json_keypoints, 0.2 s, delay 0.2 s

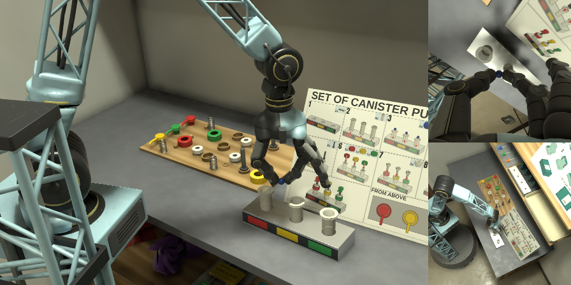R 358 -377 994, 0 1 -100, 35 -94 -1, 9, tips 0 -18 175, 30 95 177, 0 14 178, -30 95 176. Camera -602 -660 1637, 80 37 -48, 37 -92 -10
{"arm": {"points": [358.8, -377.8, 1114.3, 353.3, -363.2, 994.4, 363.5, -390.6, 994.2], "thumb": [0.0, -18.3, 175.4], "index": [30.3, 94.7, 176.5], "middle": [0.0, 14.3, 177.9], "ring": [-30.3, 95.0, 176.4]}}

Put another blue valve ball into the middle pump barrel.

{"arm": {"points": [341.9, -413.8, 1100.5, 337.4, -404.3, 980.6, 344.3, -423.1, 980.5], "thumb": [0.0, -11.8, 173.4], "index": [30.3, 94.3, 176.7], "middle": [0.0, 2.4, 173.2], "ring": [-30.3, 94.6, 176.6]}}
